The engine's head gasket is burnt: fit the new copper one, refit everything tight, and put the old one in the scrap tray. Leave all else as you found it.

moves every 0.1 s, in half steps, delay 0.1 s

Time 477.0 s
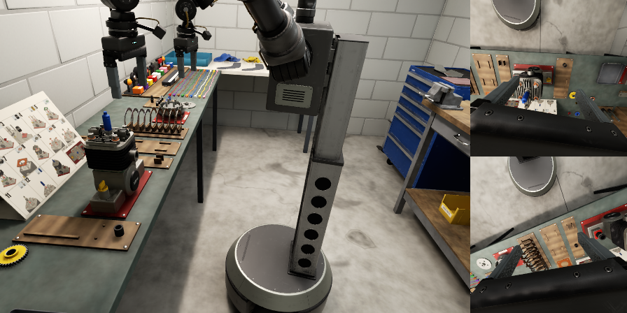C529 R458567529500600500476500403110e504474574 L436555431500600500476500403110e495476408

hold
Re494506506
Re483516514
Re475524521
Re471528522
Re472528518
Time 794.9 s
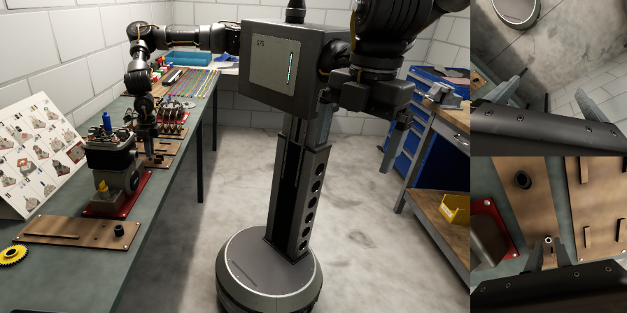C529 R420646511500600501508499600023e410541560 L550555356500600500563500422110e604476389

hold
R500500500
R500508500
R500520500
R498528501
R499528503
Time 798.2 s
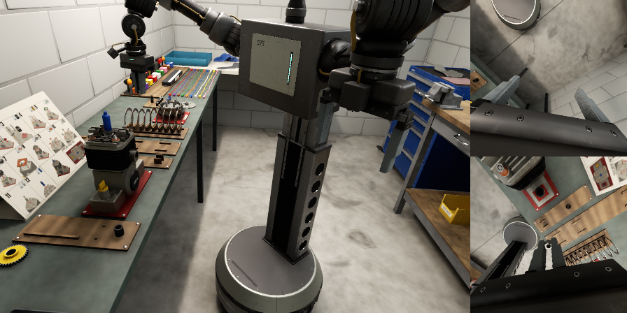C529 R419578502500600500407500537012e422492561 L550555357500600500563500422110e604476389

R491488381498418501500e520492386
R490498379498418501500e521504384
R490500379498418501500e529504381
R491502381500420500500
R491506383498420501500
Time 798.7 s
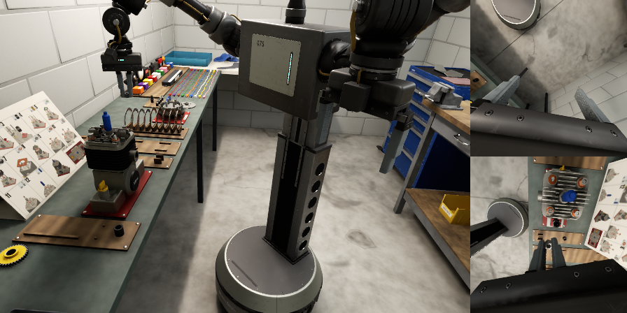C529 R417574473500600500405500469012e429489533 L550555356500600500563500422110e604476389

R491526389498420501500e537536389
R492548399498418501500e532552397
R493570428498424501500e515560424
R495578458498436501500
R495568485498458501500
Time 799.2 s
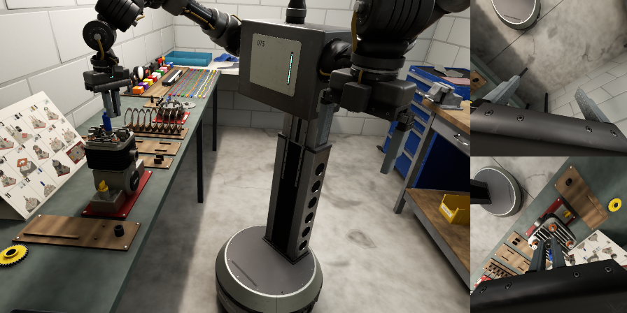C529 R416582447500600500446500416012e438497506 L550555356500600500563500422110e604476389

R497546499500478500500
R501522502
hold
hold
hold
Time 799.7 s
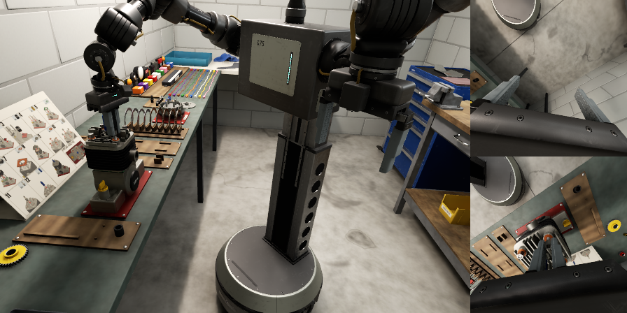C529 R415592445500600500464500407012e437503503 L550555357500600500563500422110e604476389

R499500503
hold
hold
R501500502
hold
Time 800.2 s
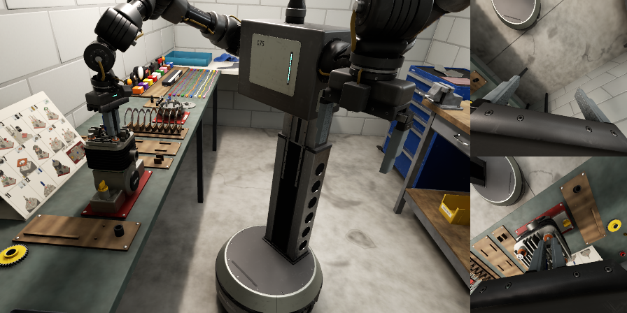C529 R415592445500600500464500407012e437503503 L550555356500600500563500422110e604476389

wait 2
R498502501
R498504501
R500508500
R500510500
R501514502
